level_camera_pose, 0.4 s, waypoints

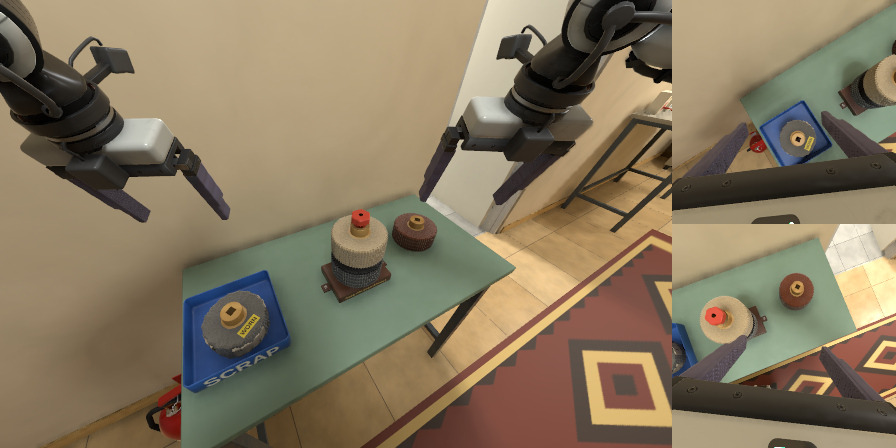R 230 227 343, -1 95 32, 100 2 -5, 127. L -263 236 303, -2 93 36, 100 0 6, 127. Base. Head -7 41. Camera 554, 0 66 76, 100 0 0
R558557336499595532600502495127 L434559326498593536600500506127 B500500500 E500500

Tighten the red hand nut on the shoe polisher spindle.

R559556336500595532600501497127 E499500
